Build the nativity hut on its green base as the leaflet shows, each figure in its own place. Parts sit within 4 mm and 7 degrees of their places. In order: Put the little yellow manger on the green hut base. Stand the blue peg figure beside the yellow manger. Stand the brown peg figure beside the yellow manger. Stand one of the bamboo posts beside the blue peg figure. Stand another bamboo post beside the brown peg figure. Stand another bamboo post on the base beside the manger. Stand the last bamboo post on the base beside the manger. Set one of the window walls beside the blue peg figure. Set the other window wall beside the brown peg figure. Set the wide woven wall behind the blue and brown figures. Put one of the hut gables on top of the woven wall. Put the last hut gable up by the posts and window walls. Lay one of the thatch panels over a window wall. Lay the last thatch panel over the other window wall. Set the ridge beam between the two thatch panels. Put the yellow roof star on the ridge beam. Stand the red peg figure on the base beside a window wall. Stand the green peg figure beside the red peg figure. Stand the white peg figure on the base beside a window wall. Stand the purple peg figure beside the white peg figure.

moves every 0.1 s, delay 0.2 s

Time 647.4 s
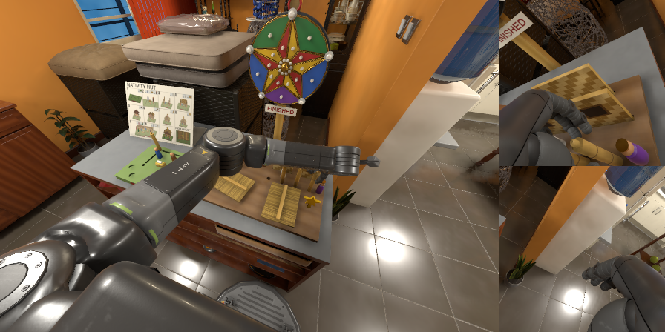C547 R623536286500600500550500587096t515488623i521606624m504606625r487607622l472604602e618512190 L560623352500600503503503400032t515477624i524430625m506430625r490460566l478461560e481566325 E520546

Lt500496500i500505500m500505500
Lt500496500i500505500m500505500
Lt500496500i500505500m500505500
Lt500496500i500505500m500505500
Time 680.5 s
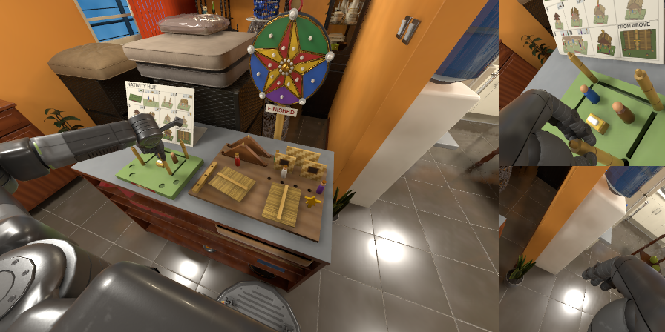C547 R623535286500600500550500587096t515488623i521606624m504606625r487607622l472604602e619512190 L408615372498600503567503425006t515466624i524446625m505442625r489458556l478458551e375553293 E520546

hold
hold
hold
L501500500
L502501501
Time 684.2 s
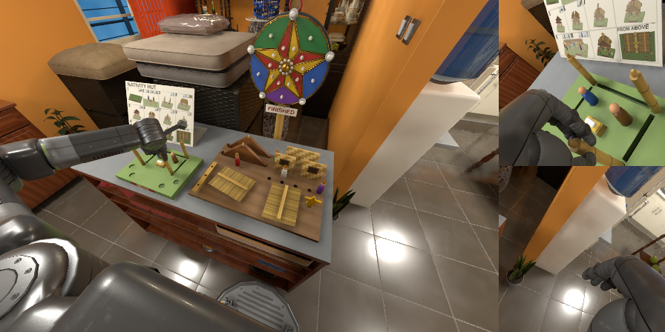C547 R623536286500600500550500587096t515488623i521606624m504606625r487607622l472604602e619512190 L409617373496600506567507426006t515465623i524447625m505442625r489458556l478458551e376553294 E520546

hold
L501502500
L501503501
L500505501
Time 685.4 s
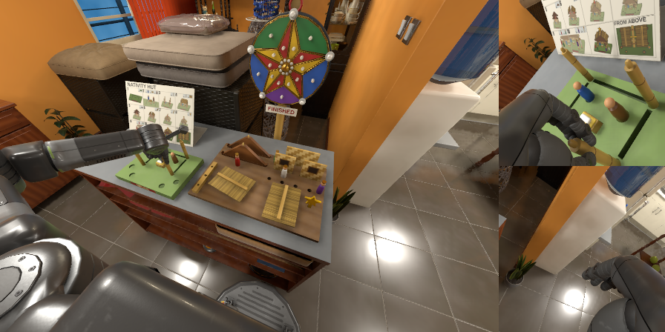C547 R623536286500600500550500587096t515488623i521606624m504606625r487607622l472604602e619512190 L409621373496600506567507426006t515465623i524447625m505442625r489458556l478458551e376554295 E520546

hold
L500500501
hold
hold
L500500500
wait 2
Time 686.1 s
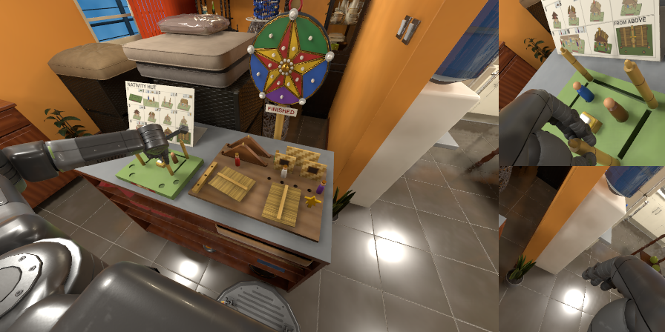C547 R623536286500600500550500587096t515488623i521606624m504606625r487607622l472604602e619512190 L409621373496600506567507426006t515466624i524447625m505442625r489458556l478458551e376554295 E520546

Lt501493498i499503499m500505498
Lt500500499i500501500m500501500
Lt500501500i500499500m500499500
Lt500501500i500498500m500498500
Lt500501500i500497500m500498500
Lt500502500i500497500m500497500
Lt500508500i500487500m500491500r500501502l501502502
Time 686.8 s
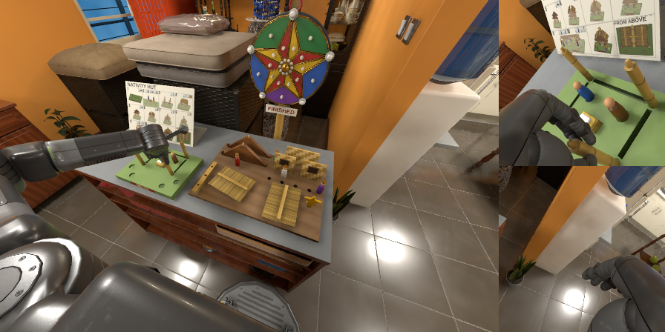C547 R623536286500600500550500587096t515488623i521606624m504606625r487607622l472604602e619512190 L409621373496600506567507426011t515468624i524444625m505439625r489458556l478458551e376554295 E520546

Lt500509500i500486500m500491500r500502506l500501503
Lt500506500m501494500l501502506
Li500496500l500501504
Lr500500502
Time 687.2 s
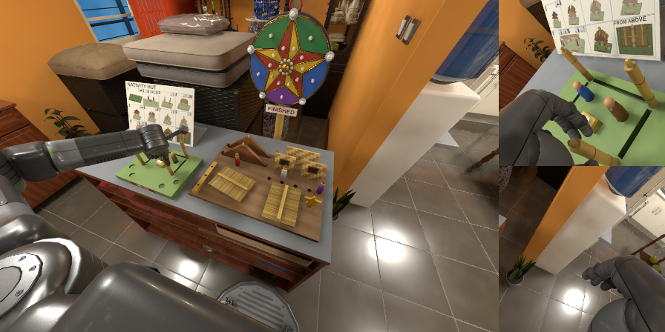C547 R623536286500600500550500587096t515488623i521606624m504606625r487607622l472604602e619512190 L409622373496600506567507426030t514476624i524431625m506430625r490460561l478460555e376554295 E520546

Lr500500502l500500502
L500495501
L500488500r500500502l501500502
L504476500r500500502
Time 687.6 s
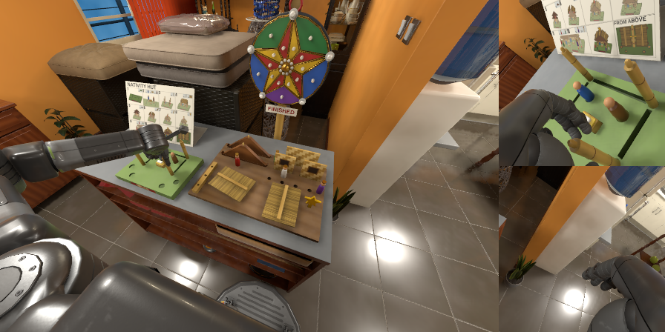C547 R623536286500600500550500587096t515488623i521606624m504606625r487607622l472604602e619512190 L409621373496600506567507426032t514477624i524430625m506430625r490460564l478461558e376554295 E520546

L511465500500502500500
L525466502500506500500
L540481503500510500500
L552495504499513500500
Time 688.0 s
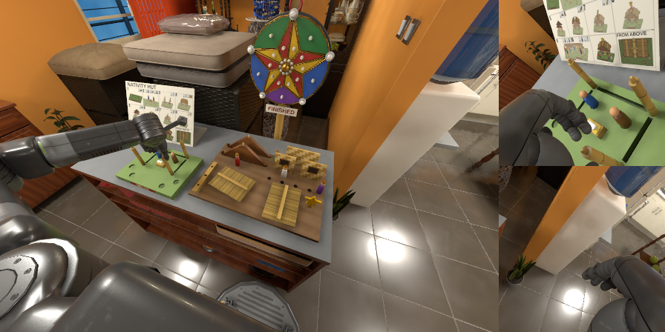C547 R623535286500600500550500587096t515488623i521606624m504606625r487607622l472604602e619512190 L414609373496600506564507424032t514477624i524430625m506430625r490460566l479461559e376553295 E520546

L556500504499514500500
L558501504499515500500e522500528
L556501504500514500500e524497528
L556501504500514500500e525498527
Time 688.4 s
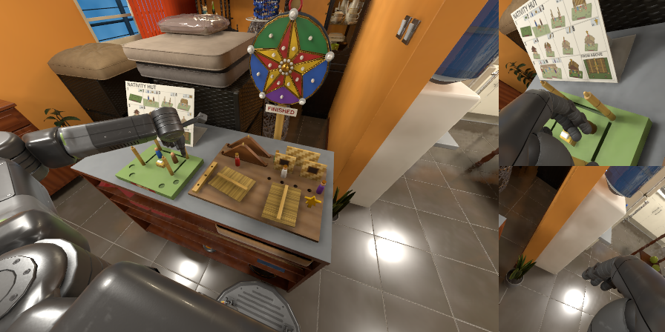C547 R623536286500600500550500587096t515488623i521606624m504606625r487607622l472604602e619512190 L435608375497600506548507413032t514477624i524430625m506430625r490460566l479461559e384553305 E520546

L556501503499514500500
L556501503499514500500
L556501503500514499500
L555501504500514499500
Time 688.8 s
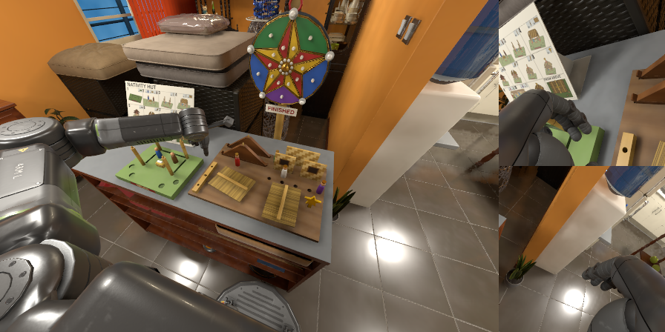C547 R623535286500600500550500587096t515488623i521606624m504606625r487607622l472604602e619512190 L458609376498600505530506405032t514477624i524430625m506430625r490460566l479461559e395553317 E520546

L555501504499514500500e535500522
L555501503499514500500e535498520
L555500503500514500500
L555501503500514499500
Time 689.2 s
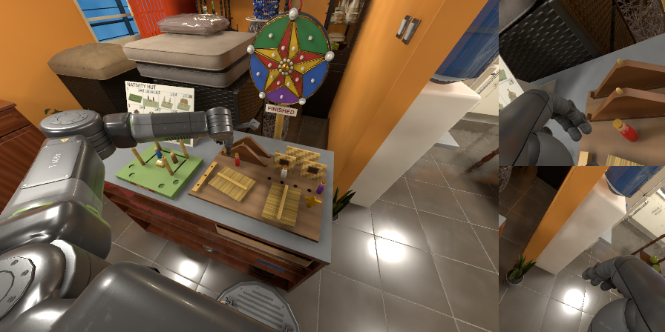C547 R623536286500600500550500587096t515488623i521606624m504606625r487607622l472604602e619512190 L481610378499600505510505401032t514477624i524430625m506430625r490460566l479461559e409553326 E520546

L555501503500514499500
L555501503500515500500e539502512
L555500503500515500500e540500510
L555500503500514500500e541500508
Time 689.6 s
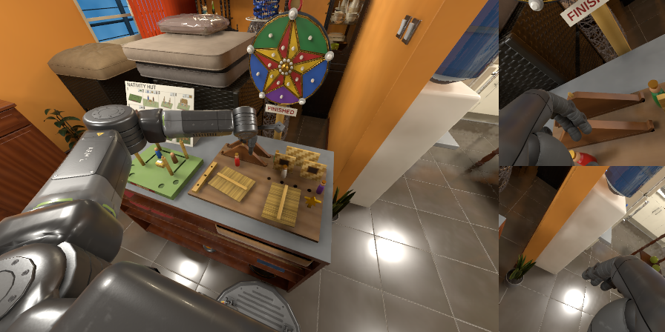C547 R623536286500600500550500587096t515488623i521606624m504606625r487607622l472604602e619512190 L504610379500600504490504401032t514477624i524430625m506430625r490460566l479461559e425555332 E520546

L555501503500514499500e543502506
L552503503500513499500e543503504
L547506502500512499500
L532512502500509500500
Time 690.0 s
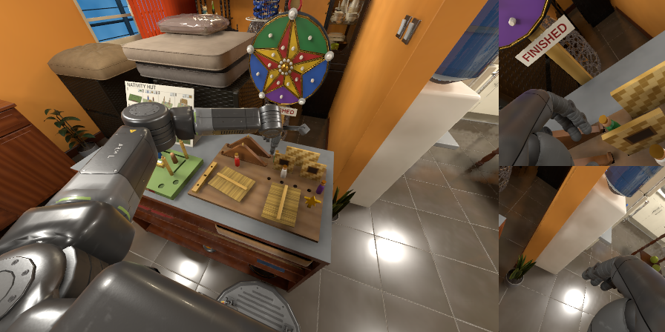C547 R623536286500600500550500587096t515488623i521606624m504606625r487607622l472604602e618512190 L527611380500600503470503405032t514477624i524430625m506430625r490460566l479461559e443555334 E520546

L515515501
L502513500
hold
hold
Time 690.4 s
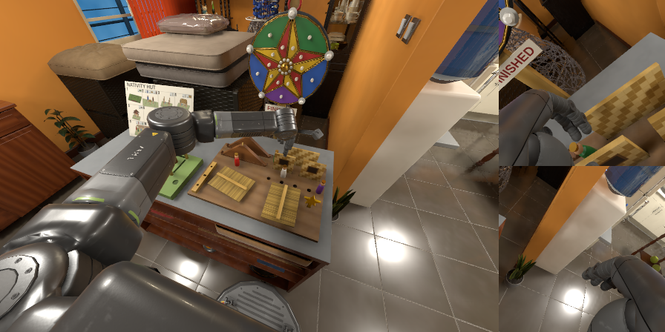C547 R623536286500600500550500587096t515488623i521606624m504606625r487607622l472604602e618512190 L536617381500600503463503407032t514477624i524430625m506430625r490460566l479461559e450559334 E520546

hold
L499499500
L499500500t501499501i500503500m500502501
L498505498t501499500i500502500m500501500
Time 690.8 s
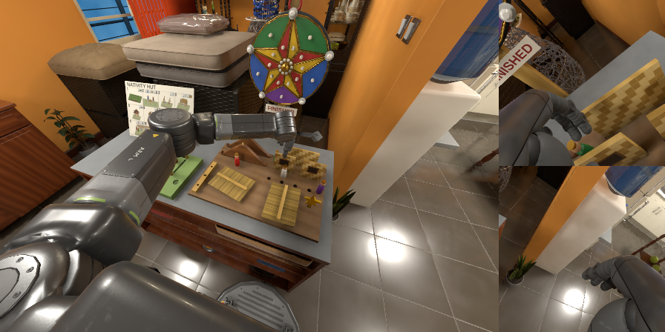C547 R623536286500600500550500587096t515488623i521606624m504606625r487607622l472604602e618512190 L536617381501600503463503407032t514477624i524430625m506430625r490460566l479461559e450559334 E520546

L497511497t501493499i499504499m500504499r500500499l500500499
L497515497500500499500t500499500i500501500m500501500r501500500l500500501
L498514499t500495499i500503499m500503499r500500499l501500500
L498509500t500501501i500499501m500500501r500500501l500500501
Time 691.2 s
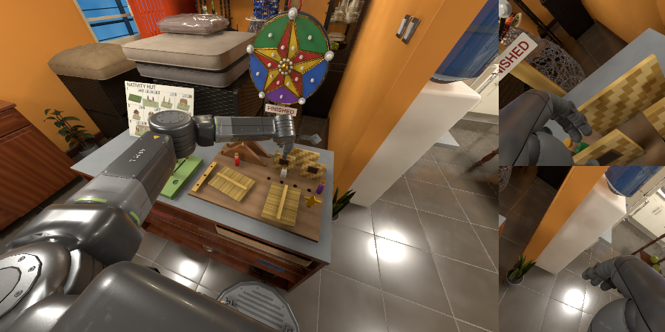C547 R623536286500600500550500587096t515488623i521606624m504606625r487607622l472604602e618512190 L536621380501600503463503407024t515473624i523433625m506433625r490460565l478461559e450561334 E520546

Li500499500
L499500499
Lt500501500
hold
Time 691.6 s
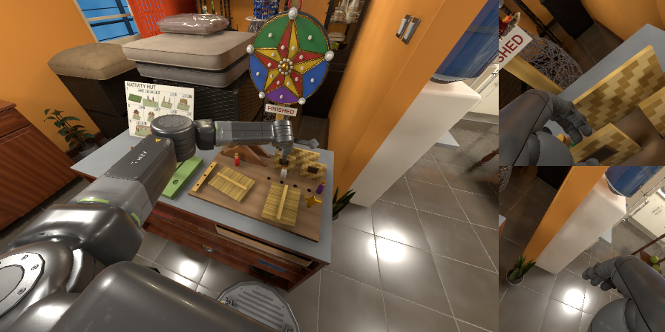C547 R623536286500600500550500587096t515488623i521606624m504606625r487607622l472604602e618512190 L535624380501600503463504407026t515474625i523433625m506433626r490460566l478461560e450563334 E520546

hold
hold
L497498499
hold
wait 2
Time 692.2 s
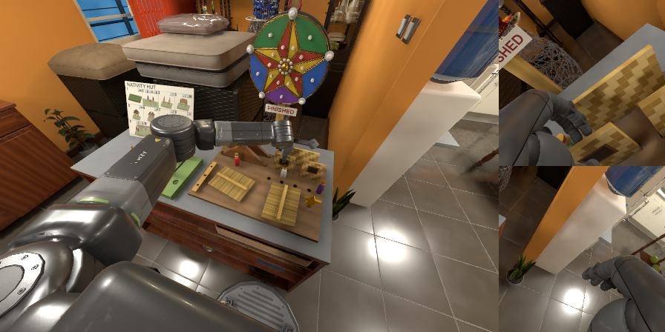C547 R623536286500600500550500587096t515488623i521606624m504606625r487607622l472604602e618512190 L535624380501600503463504407026t515474624i524433625m506433626r490460566l478461560e449563334 E520546

Lt500497500i500502500m500504499
Lt500495500i500504500m500506499
Lt500495500m500506500
Lt500495500i500504500m500505500
Lt500496500i500504500m500505500
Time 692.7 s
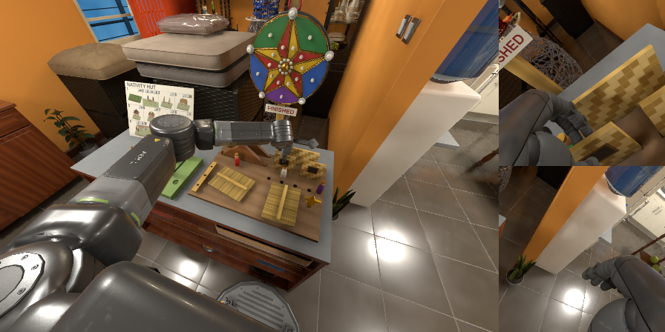C547 R623536286500600500550500587096t515488623i521606624m504606625r487607622l472604602e618512190 L535623380501600503463504407018t515470624i524436625m506438625r490460566l478461560e449563334 E520546

Lt500496500i500504500m500505500
Lt500496500i500504500m500505500
Lt500495500i500504500m500505500
Lt499500500i500504500m500501500
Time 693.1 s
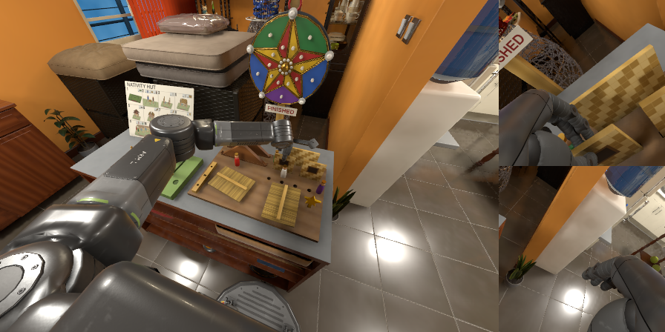C547 R623536286500600500550500587096t515488623i521606624m504606625r487607622l472604602e618512190 L535623380501600503463504407008t515465625i524441625m506444626r490460566l478461560e449563334 E520546

Li500504500m500500499
Lt500500499i500505500
Li500505500
Lt500493498i500501499m500503499
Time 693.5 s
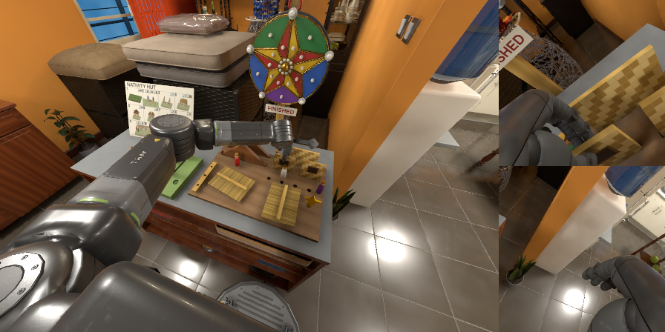C547 R623536286500600500550500587096t515488623i521606624m504606625r487607622l472604602e618512190 L535623380501600503463504407006t515466625i524445626m507444625r490460566l478461560e449562334 E520546

Lt501487496i499503498m499505498r500500497l501500498
Lt502481494i498505497m499507497
Li498507497r500500497l501500497
L499498499t501485495m500508497r500500497
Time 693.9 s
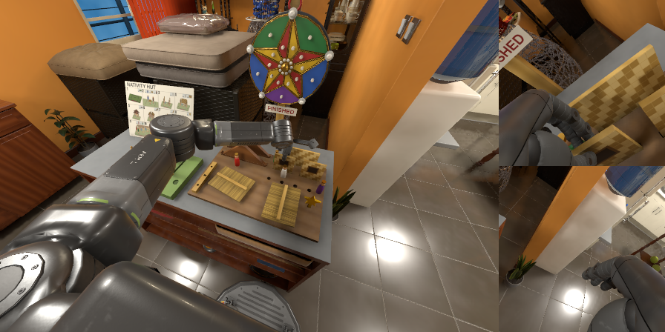C547 R623536286500600500550500587096t515488623i521606624m504606625r487607622l472604602e618512190 L535624380501600503463504407003t515464624i524445625m506445625r490460564l479461558e449563334 E520546

L499491499i498508497m500508496r500500497l501500497
L499483500r500500497
L497470500m499508496r500500497l500500498e497482502
L494460500500499500500r500499497l500500498e494477502
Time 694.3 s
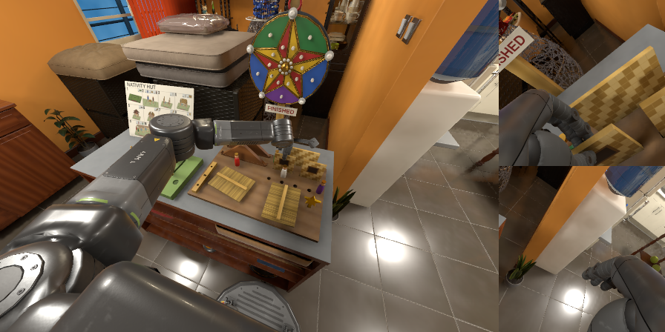C547 R623536286500600500550500587096t515488623i521606624m504606625r487607622l472604602e618512190 L535621380501600503463504407003t515463624i523445625m507445625r490460561l479461555e449561334 E520546

L485452501500496500500e486474501
L475451502500493500500r500499498l500499498e480475500
L461458505500490500500e472478499
L451469506500487500500
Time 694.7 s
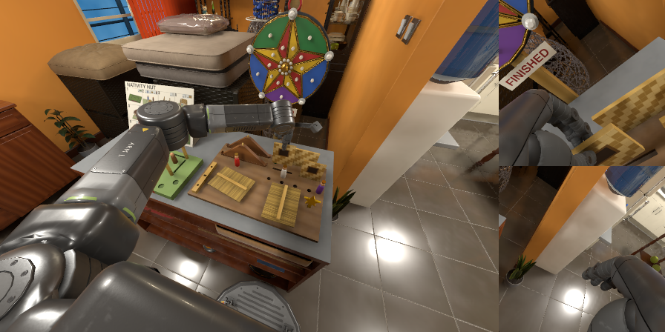C547 R623536286500600500550500587096t515488623i521606624m504606625r487607622l472604602e618512190 L530604381501600504468504405003t515463624i523445625m507445625r490459558l479460553e444552334 E520546

L444481507500485500500r499499499l500499499
L442487507500484500500
L441492507499483500500e465494492
L441493507499483500500
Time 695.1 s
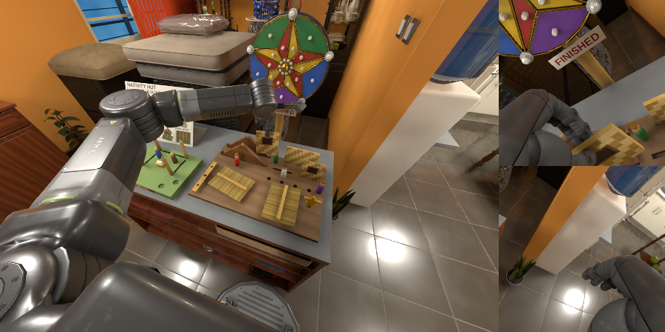C547 R623536286500600500550500587096t515488623i521606624m504606625r487607622l472604602e618512190 L509594383501600504487504401003t515463624i523445625m507445625r490458556l478459551e429548333 E520546

L441493507500484501500
L440495507500484501500
L440493508500484500500
L441493508500484500500e470496486
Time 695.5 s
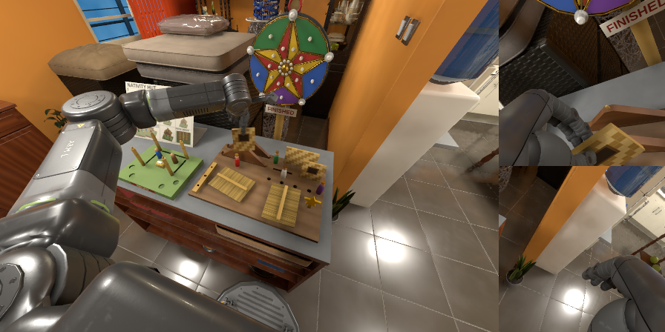C547 R623536286500600500550500587096t515488623i521606624m504606625r487607622l472604602e619512190 L484592387500600504511504401003t515463624i523445625m507445625r490458556l478459551e414547328 E520546

L441493508500483500500e473495485
L442494507500483500500
L441493507500483500500
L441494508499484501500
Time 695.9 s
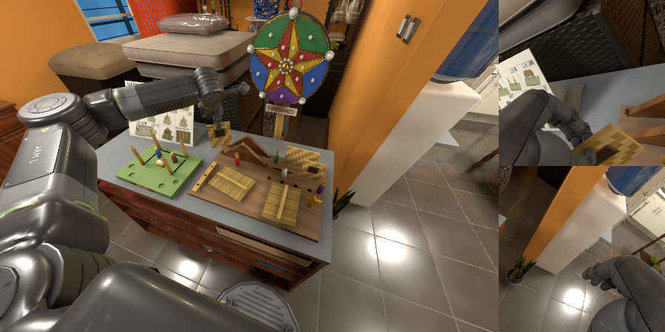C547 R623535286500600500550500587096t515488623i521606624m504606625r487607622l472604602e619512190 L461589390499600504534504406003t515463624i523445625m507446625r490458556l478459551e402545321 E520546

L441494508499484501500
L442494508500484500500e483498485
L441494507500483500500
L442493507500483500500
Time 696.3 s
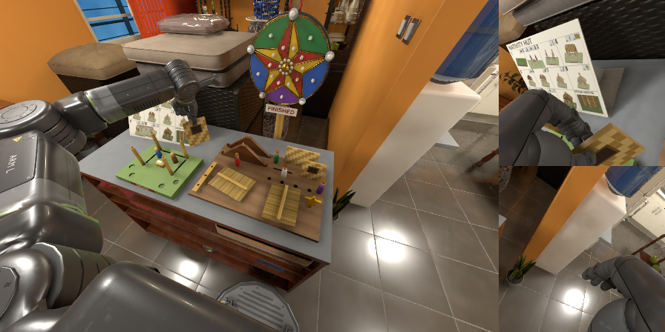C547 R623536286500600500550500587096t515488623i521606624m504606625r487607622l472604602e619512190 L436587393498600503555503417003t515463624i523445625m507446625r490458556l478459551e394546315 E520546

L442494507500484501500
L442494508500484501500
L442493508500484500500
L442493508501483500500e497497496
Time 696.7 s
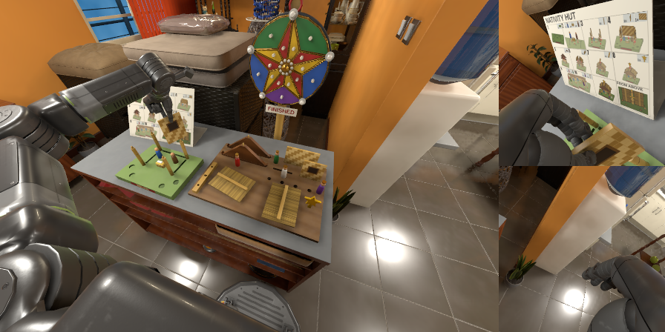C547 R623536286500600500550500587096t515488623i521606624m504606625r487607622l472604602e619512190 L412585396498600502573503432003t515463624i523445625m507446625r490458556l478459551e389546311 E520546

L442493507501483501500e498496497
L443494507500484501500e502496501
L445497507500484500500
L450502507500485500500
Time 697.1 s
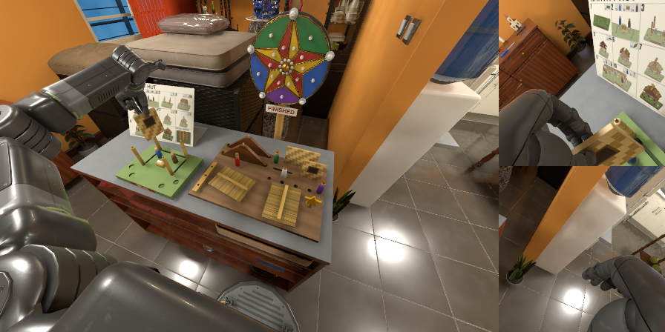C547 R623535286500600500550500587096t515488623i521606624m504606625r487607622l472604602e619512190 L388582399497600502587503451003t515463624i523445625m507446625r490458556l478459551e389545310 E520546

L468510505500491501500
L487515502500497501500
L498511500t500486496m499509496r500499499
hold
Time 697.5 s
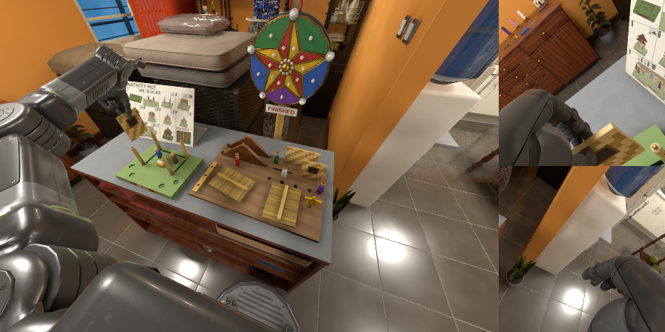C547 R623536286500600500550500587096t515488623i521606624m504606625r487607622l472604602e619512190 L374586401497600501593503463003t515463624i523445625m507446625r490458556l478459551e391546312 E520546

hold
hold
hold
hold
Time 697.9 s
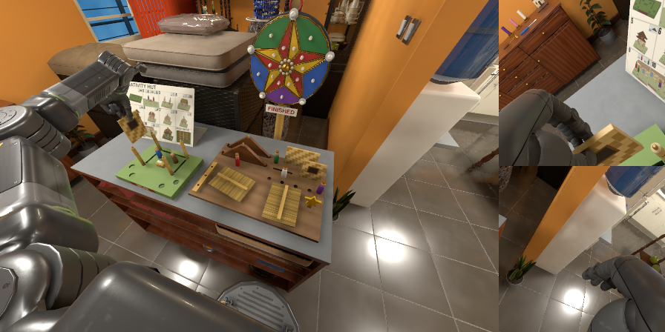C547 R623536286500600500550500587096t515488623i521606624m504606625r487607622l472604602e619512190 L374587401497600501593503463003t515464625i523445625m507446625r490457556l478459551e391547312 E520546

L501499500
L503499500
hold
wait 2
L500500501499501499500
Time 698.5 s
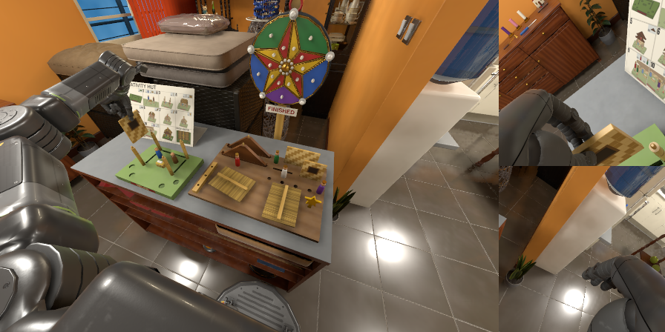C547 R623536286500600500550500587096t515488623i521606624m504606625r487607622l472604602e619512190 L374587401497600501593503463003t515464625i523445625m507446625r490457556l478459551e391547312 E520546

L499503502498502497500
L499515503498502497500
L500529502498501498500
L500539500
L500541500
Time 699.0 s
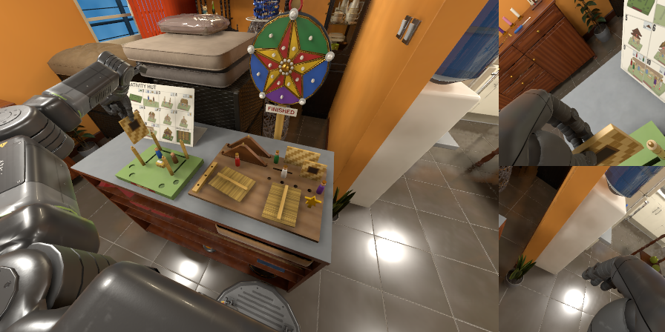C547 R623536286500600500550500587096t515488623i521606624m504606625r487607622l472604602e619512190 L374592402500600499592499461003t515464625i523445625m507446625r490457556l478459551e392549314 E520546

L500541500
L501539500e502511501
L501531499e502508502
L500520499
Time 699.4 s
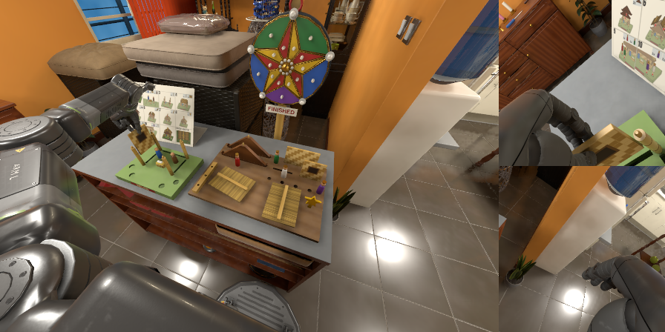C547 R623536286500600500550500587096t515488623i521606624m504606625r487607622l472604602e619512190 L374609402501600498592499461003t515464625i523445625m507446625r490457556l478459551e393554314 E520546

L501508500
L501502500
hold
L500499499
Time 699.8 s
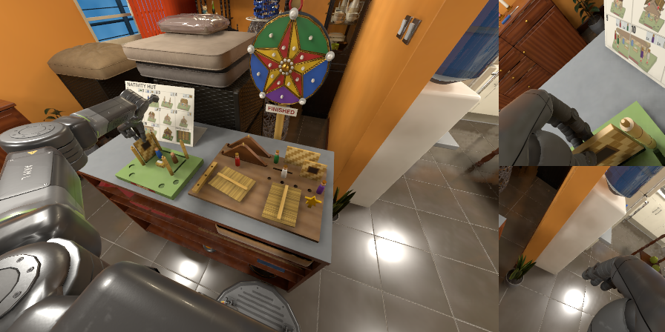C547 R623535286500600500550500587096t515488623i521606624m504606625r487607622l472604602e619512190 L374616402501600498592499461003t515464625i523445625m507446625r490457556l478459551e393556315 E520546

hold
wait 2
L500498497502501500500
L499499496503501500500t500485495i499506498m499509495
L499500496503501499500
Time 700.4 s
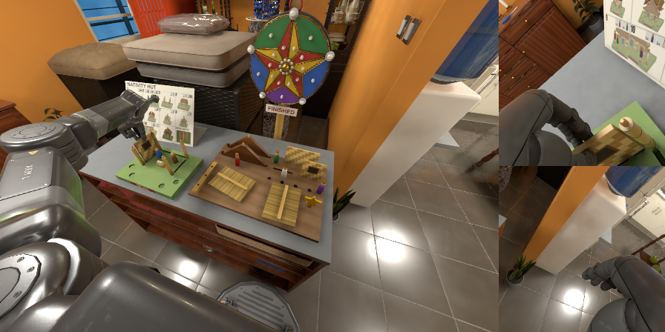C547 R623535286500600500550500587096t515488623i521606624m504606625r487607622l472604602e619512190 L374617402501600499592499461003t515464625i523445625m507446625r490457556l478459551e392556314 E520546

hold
L501500499
L501501500
L501501500
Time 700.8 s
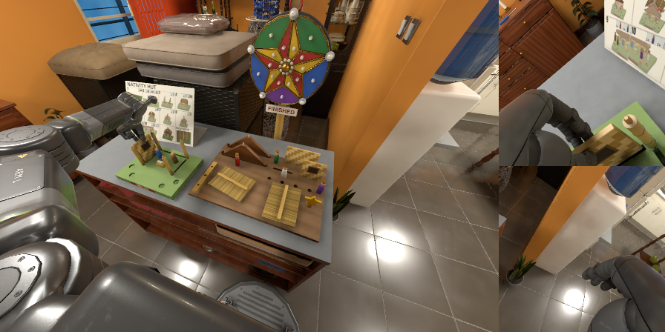C547 R623535286500600500550500587096t515488623i521606624m504606625r487607622l472604602e619512190 L374617401502600501592499460003t515464625i523445625m506446625r490457556l478459551e390556312 E520546

L501501500
L500500499
L500500498
L500501498499500501500
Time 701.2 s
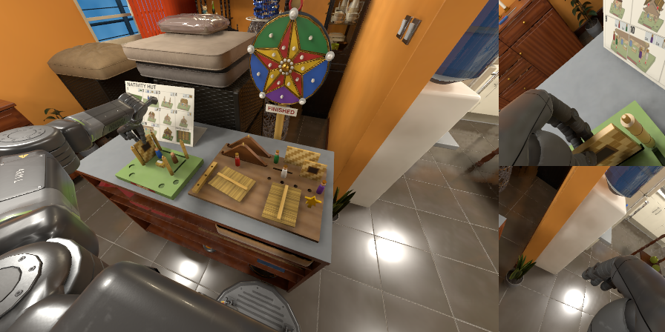C547 R623535286500600500550500587096t515488623i521606624m504606625r487607622l472604602e619512190 L374618401502600501592499460003t515464625i523445625m506446625r490457556l478459551e390556312 E520546

L500502500
L501504502498500501500
L500500499500500500500
hold
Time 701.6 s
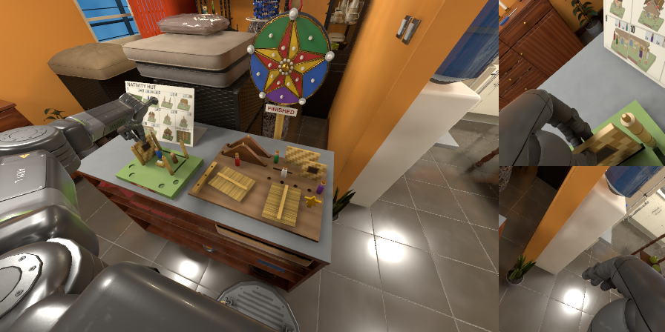C547 R623535286500600500550500587096t515488623i521606624m504606625r487607622l472604602e619512190 L374618401501600500592500460003t515464625i523445625m506447624r490457556l478459551e391556313 E520546

hold
L500500500
hold
hold
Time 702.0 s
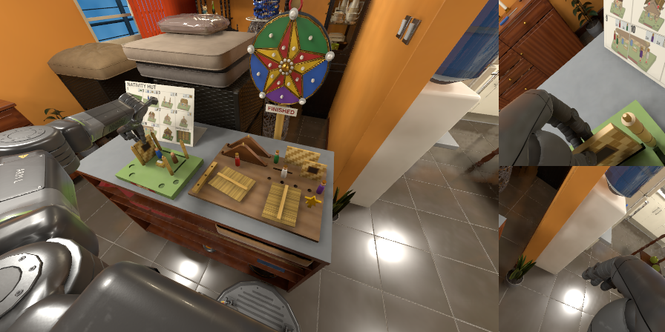C547 R623535286500600500550500587096t515488623i521606624m504606625r487607622l472604602e619512190 L374618401501600501592500460003t515464625i523445625m506447624r490457556l478459551e390556312 E520546

L500499499499500500500
L500497499
hold
hold
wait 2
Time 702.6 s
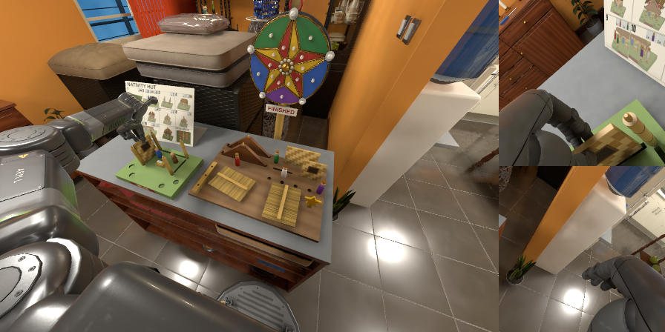C547 R623535286500600500550500587096t515488623i521606624m504606625r487607622l472604602e619512190 L373617401501600500592499460003t515464625i523445625m506447625r490457556l478459551e390556312 E520546

L500497500
hold
L501497501501501499500
L502498501503502498500
hold
L500500500
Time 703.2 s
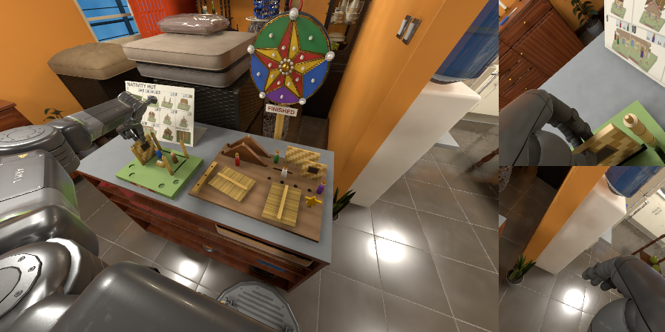C547 R623535286500600500550500587096t515488623i521606624m504606625r487607622l472604602e619512190 L374616401502600501591499459003t515464625i523445625m506447625r490457556l478459551e389556311 E520546

L501501500
L501501500
L501501500
L500501499
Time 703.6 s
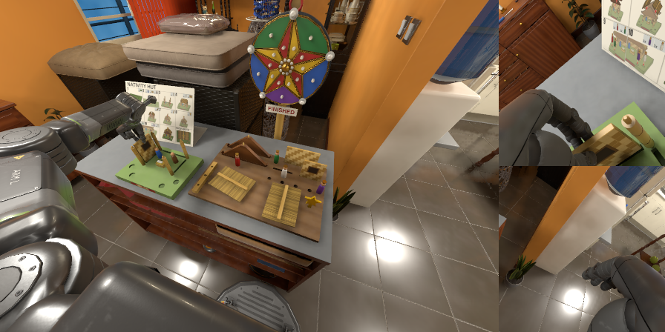C547 R623535286500600500550500587096t515488623i521606624m504606625r487607622l472604602e619512190 L374617401503600503591499458003t515464625i523445625m506447625r490457556l478459551e389556311 E520546

L500500498
hold
L500500499
L501501500499500501500
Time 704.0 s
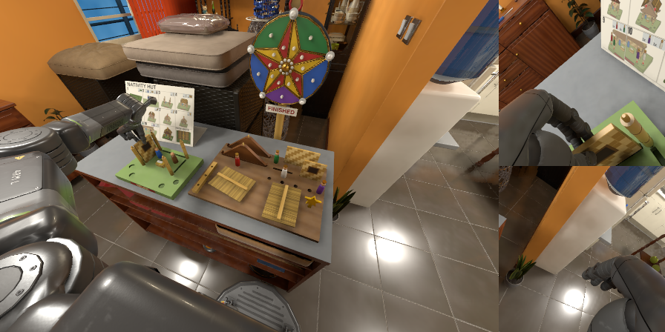C547 R623535286500600500550500587096t515488623i521606624m504606625r487607622l472604602e619512190 L374618401503600503591499458003t515464625i523445625m506447625r490457556l478459551e389556311 E520546

L502502502498500501500
L502503503497500501500
L501504503i499507497m499507496
L501504501
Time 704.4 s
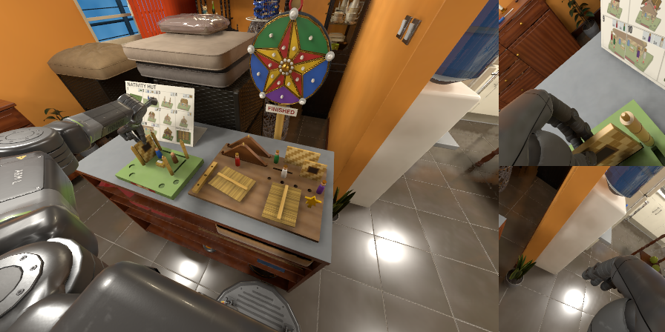C547 R623535286500600500550500587096t515488623i521606624m504606625r487607622l472604602e619512190 L374619401502600501591499458003t515464625i523445625m506446625r490457556l478459551e391557312 E520546

L501504500
L501504499
L501504500
L500502500
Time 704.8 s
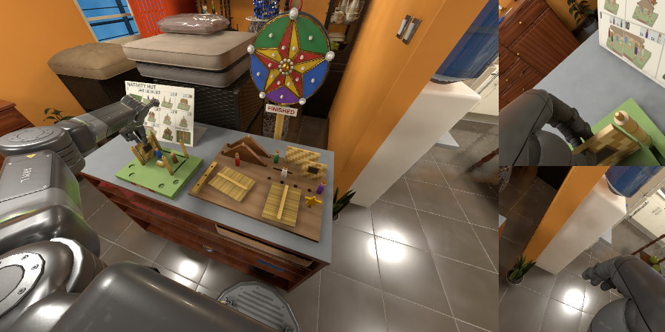C547 R623535286500600500550500587096t515488623i521606624m504606625r487607622l472604602e619512190 L374621402502600499591498458003t515464625i524445625m506446624r490457556l478459551e392557313 E520546

L501501500
hold
hold
Lt500487496i499506498m500507497
